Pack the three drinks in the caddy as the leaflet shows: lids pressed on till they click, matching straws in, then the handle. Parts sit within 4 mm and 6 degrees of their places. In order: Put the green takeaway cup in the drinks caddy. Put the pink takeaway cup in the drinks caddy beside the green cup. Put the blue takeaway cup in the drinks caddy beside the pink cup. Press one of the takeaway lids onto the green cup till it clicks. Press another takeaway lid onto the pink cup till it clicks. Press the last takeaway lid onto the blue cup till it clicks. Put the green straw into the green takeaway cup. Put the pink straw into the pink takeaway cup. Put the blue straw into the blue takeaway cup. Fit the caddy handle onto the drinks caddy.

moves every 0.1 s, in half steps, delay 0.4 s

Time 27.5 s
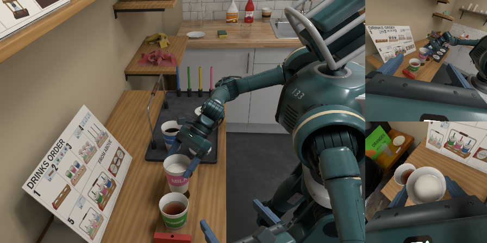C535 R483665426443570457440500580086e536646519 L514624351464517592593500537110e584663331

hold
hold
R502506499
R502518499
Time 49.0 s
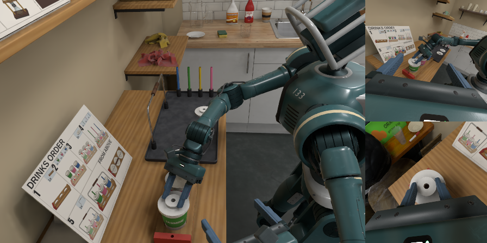C535 R480672400460577450422500562046e535639494 L515624351464517592593500537110e584663331

hold
R503496497
hold
hold
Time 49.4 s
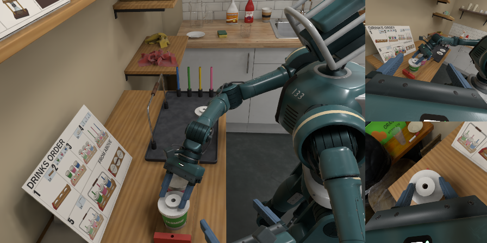C535 R480672400460576449422500563064e535639495 L514624351464517592593500537110e584663331

R501492502
R502484507
R506478524500502500500
R510476546500504500500
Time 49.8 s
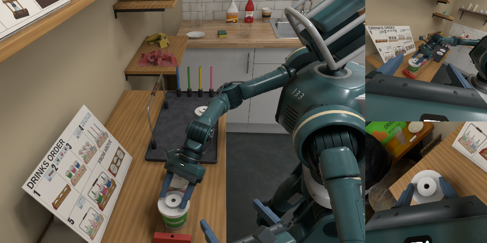C535 R480672400460576450422500563064e535639494 L514624351464517592593500537110e584663331

R515480571500506500500
R521488589500508500500
R524496600500512500500
R524502607501514498500
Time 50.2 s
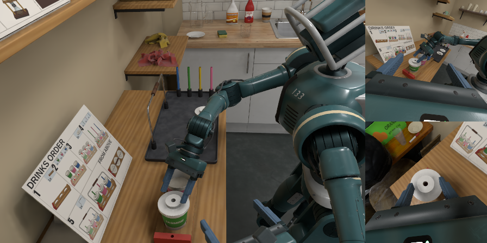C535 R481668403459576450423500563064e534638497 L514624351464517592593500537110e584663331

R525506609501516498500
R525508611500518500500
R525508609501518498500
R525508609501516498500
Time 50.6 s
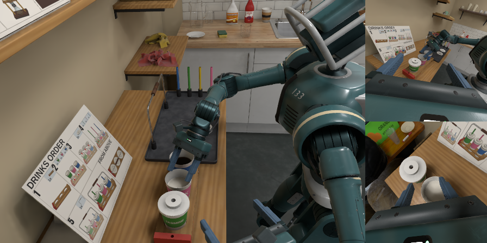C535 R486665426455576454428500570064e535640521 L514624351464517592593500537110e584663331

R525508611501516498500
R525510611501518498500
R525510609500518500500
R525508611500518500500
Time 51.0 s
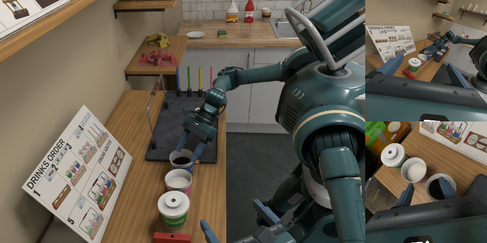C535 R492667450449576460438500579064e543643542 L514624351464517592593500537110e584663331

R525508611501518498500
R525508611502518499500
R525508609502518501500
R525508609500518500500e593476562
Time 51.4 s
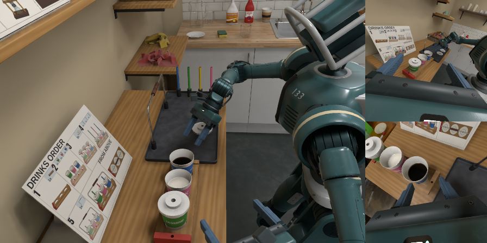C535 R497668471445576466448500585064e552644556 L514624351464517592593500537110e584663331

R525512609501518498500
R524514605501516498500
R522520598500516500500
R522526591500514500500
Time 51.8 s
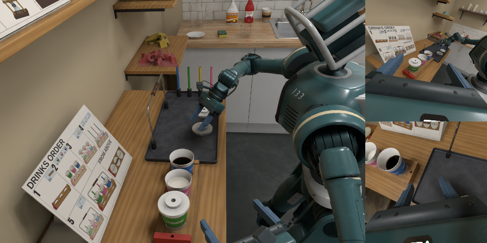C535 R503670496440576474460500592064e570643572 L514624351464517592593500537110e584663331

R519534580500512500500
R514542568500512500500
R512550553500510500500
R509556540500506500500
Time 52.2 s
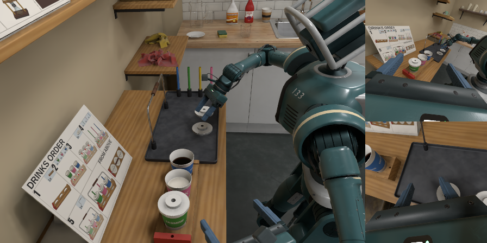C535 R508673518438576481472500596064e591637582 L514624351464517592593500537110e584663331

R507554527
R504548516501502498500
R502534507
R502522501
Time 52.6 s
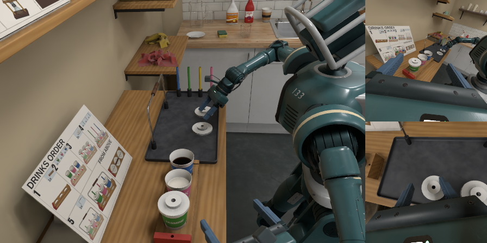C535 R511685533437576486479500598064e606633585 L514624351464517592593500537110e584663331

R500510500
hold
hold
hold
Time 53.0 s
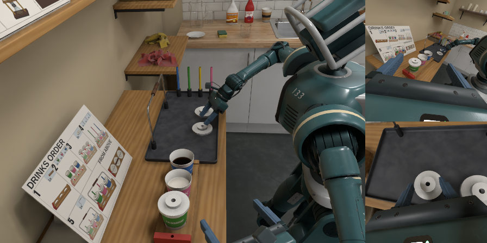C535 R512692535437577487480500598064e607635585 L514624351464517592593500537110e584663331

hold
R494508498
R488518499
R488528499
R488532499
R492526498
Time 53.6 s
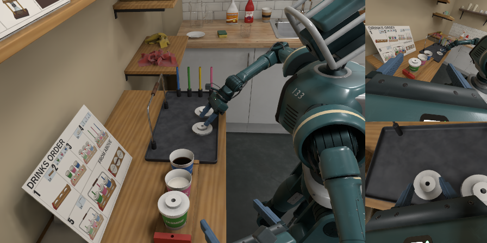C535 R512693535437577487480500598064e607635584 L514624351464517592593500537110e584663331

R498518499e494500500
R500508500499500502500e498496501
hold
hold
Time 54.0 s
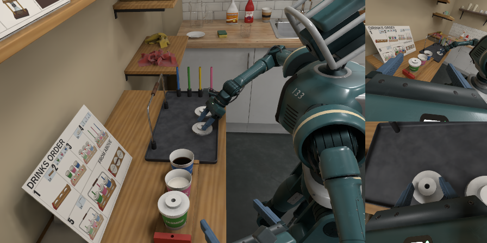C535 R509699535437577487480500598064e604639583 L514624351464517592593500537110e584663331

hold
R500500500500500500471
hold
hold
hold
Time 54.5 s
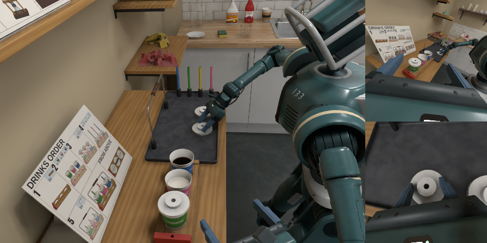C535 R509701535437576487480500598064e603639583 L514624351464517592593500537110e584663331

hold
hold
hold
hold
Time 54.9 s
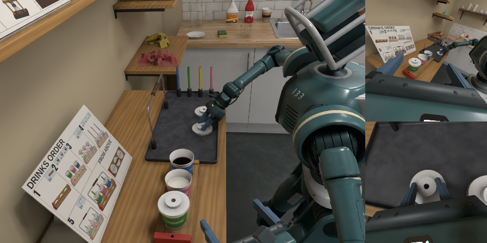C535 R509701535436576487480500598047e603639583 L514624351464517592593500537110e584663331

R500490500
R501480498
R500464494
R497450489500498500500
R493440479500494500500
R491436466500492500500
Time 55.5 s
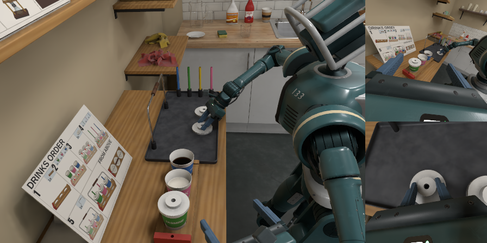C535 R509699535436576487480500598046e603639584 L514624351464517592593500537110e584663331

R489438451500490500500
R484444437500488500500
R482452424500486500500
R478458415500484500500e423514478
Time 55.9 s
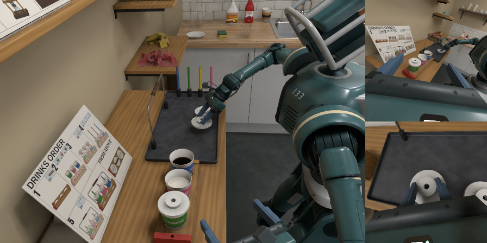C535 R508688531437576485477500597047e603636584 L514624351464517592593500537110e584663331

R479464407500484500500e415510472
R476468402500484500500e409514462
R475472399500482500500
R477476398500482500500
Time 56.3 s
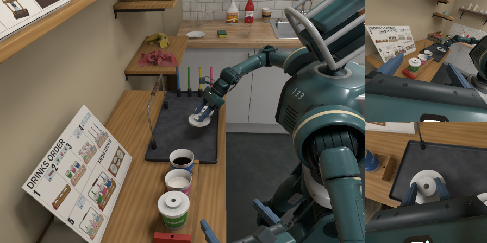C535 R504675514439576478467500594046e588639581 L514624351464517592593500537110e584663331

R477476398500482500500
R475474397499482502500
R476476395499482502500
R477476398500484500500e428488430
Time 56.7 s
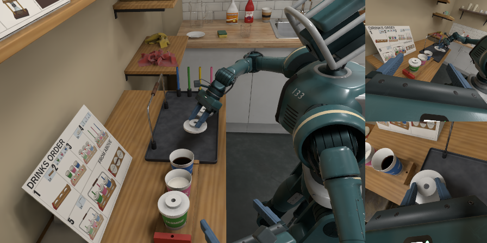C535 R499669495442576471456500590046e573641574 L514624351464517592593500537110e584663331

R477476398498482499500e435482428
R477476398498482501500
R477478398499484502500
R477482398500484500500
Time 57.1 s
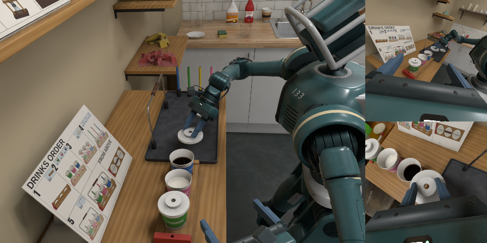C535 R494664472446576464444500583046e555642560 L514624351464517592593500537110e584663331

R478490402500484500500
R479500411499486502500
R481510426498490501500
R485520442498494501500
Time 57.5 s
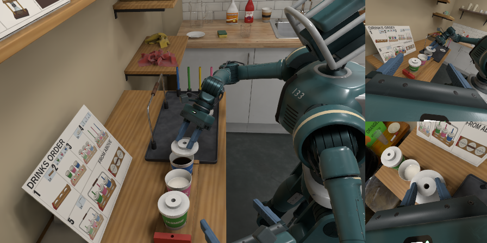C535 R489659449452576457434500575046e542639543 L514624351464517592593500537110e584663331

R490528462
R494532477500498500500
R497526489
R499518496
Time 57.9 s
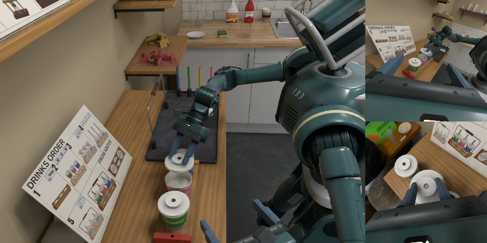C535 R485660431456576453427501569046e535637526 L514624351464517592593500537110e584663331

hold
hold
hold
hold
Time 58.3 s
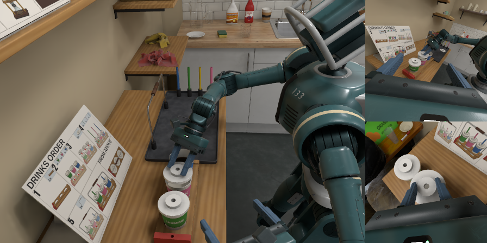C535 R483666426456576452426501568046e535640520 L514624351464517592593500537110e584663331

hold
R500506500
R500512500
R500518500
R500520500
R500518500
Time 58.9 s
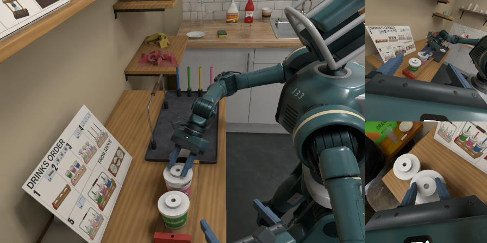C535 R483667426456576452426501568046e535640520 L514624351464517592593500537110e584663331

R500514500
R498516501502500499500
R497518503
R496524505505502497500
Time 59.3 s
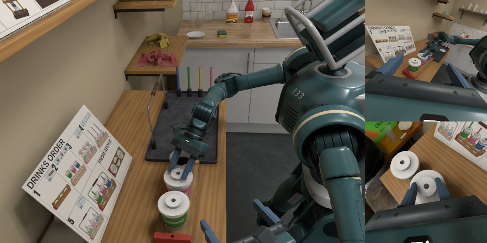C535 R483671426456576452427501568046e535642520 L514624351464517592593500537110e584663331

R496528507507502496500
R496530507
hold
hold
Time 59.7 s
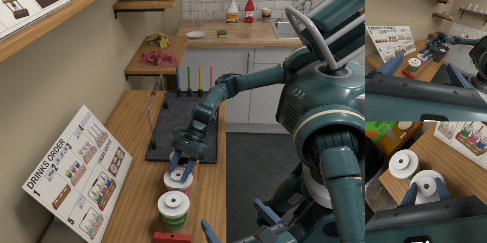C535 R483672426456576452427500568046e536643520 L515624351464517592593500537110e584663331

hold
R496518505503500497518
R499510504501500498500
R500502500500500500500
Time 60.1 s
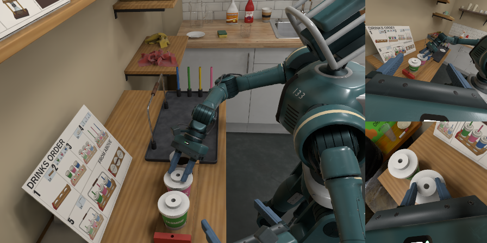C535 R483672426456576453427500568046e536643520 L515624351464517592593500537110e584663331

R503496497
R504494495
hold
hold
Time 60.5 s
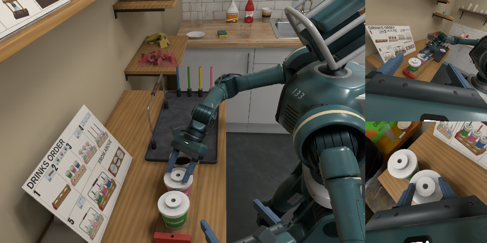C535 R483672426456576452427500568064e536643521 L514624351464517592593500537110e584663331

hold
R502490501
R501480504
R502470513
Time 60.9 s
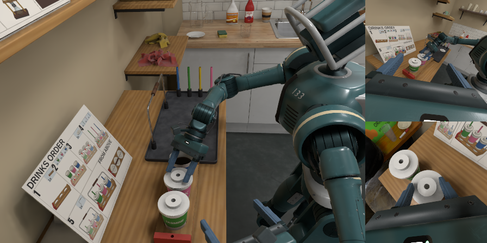C535 R483671426456576453427500568064e535642520 L514624351464517592593500537110e584663331

R506466524498502499500
R510468544500506500500
R514476562500508500500
R516488582500512500500
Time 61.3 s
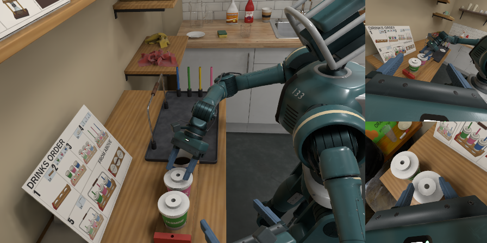C535 R484669426456577453427500568064e535641520 L514624351464517592593500537110e584663331

R521500595500516500500
R523508602500520500500
R524514607500524500500
R525520609500524500500
